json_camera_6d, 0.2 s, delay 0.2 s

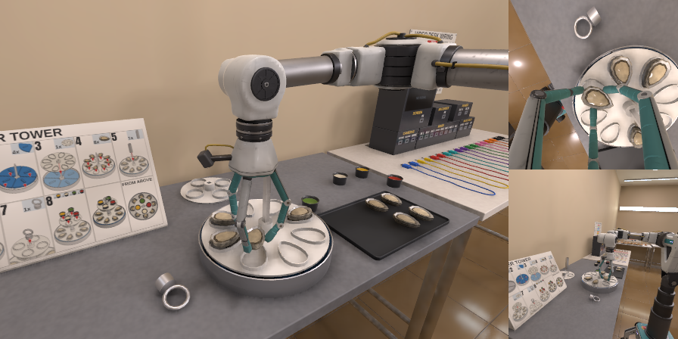R -3 134 538, -1 92 38, 31 -36 88, 44, tips 0 -27 199, 25 15 199, -25 15 199. Base. Camera 1253, 1 -92 -38
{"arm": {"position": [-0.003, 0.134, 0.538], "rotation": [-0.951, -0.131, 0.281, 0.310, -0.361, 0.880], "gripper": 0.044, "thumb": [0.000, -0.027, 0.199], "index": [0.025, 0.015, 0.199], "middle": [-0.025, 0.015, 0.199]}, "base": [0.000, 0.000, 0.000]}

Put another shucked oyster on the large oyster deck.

{"arm": {"position": [-0.003, 0.159, 0.546], "rotation": [-0.950, -0.147, 0.274, 0.310, -0.364, 0.878], "gripper": 0.029, "thumb": [0.000, -0.023, 0.198], "index": [0.018, 0.011, 0.198], "middle": [-0.017, 0.011, 0.197]}, "base": [0.000, 0.000, 0.000]}
